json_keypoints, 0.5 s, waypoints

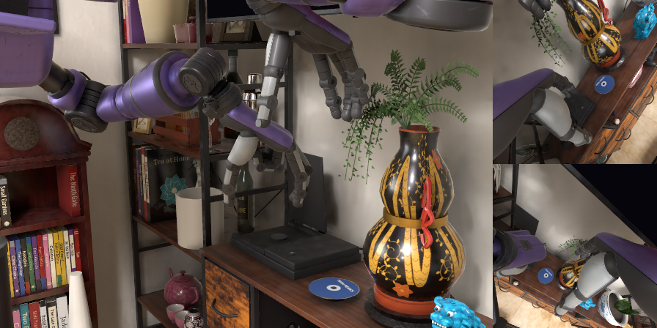R 649 -137 447, 0 0 -100, 100 0 0, 168, tips 26 -18 216, 37 182 218, 7 183 219, -22 184 213, -49 181 180. L 670 43 225, 3 16 -99, -93 36 3, 139, tips 26 1 218, 41 -165 219, 11 -165 219, -17 -70 115, -38 -68 105. Camera -89 -1060 594, 53 82 -21, 84 -54 -1
{"right": {"points": [648.9, -137.1, 566.9, 555.0, -137.1, 446.8, 743.0, -137.3, 447.0], "thumb": [26.2, -18.5, 216.2], "index": [36.9, 182.3, 218.3], "middle": [6.9, 183.1, 219.3], "ring": [-21.9, 183.8, 212.8], "little": [-49.1, 180.7, 180.0]}, "left": {"points": [666.5, 23.4, 342.9, 595.8, 71.6, 227.1, 744.1, 13.5, 221.9], "thumb": [26.3, 1.0, 218.0], "index": [41.3, -164.6, 219.3], "middle": [10.8, -164.8, 219.2], "ring": [-17.4, -70.2, 115.5], "little": [-37.6, -68.3, 104.6]}}

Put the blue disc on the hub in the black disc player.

{"right": {"points": [649.0, -137.4, 566.9, 555.1, -137.3, 446.9, 743.1, -137.4, 447.0]}, "left": {"points": [706.3, -67.4, 197.4, 647.7, -43.0, 68.0, 796.6, -96.6, 89.0], "thumb": [26.4, 1.2, 218.0], "index": [41.3, -164.8, 220.0], "middle": [10.7, -164.9, 219.2], "ring": [-17.6, -70.0, 115.5], "little": [-37.2, -68.3, 104.6]}}
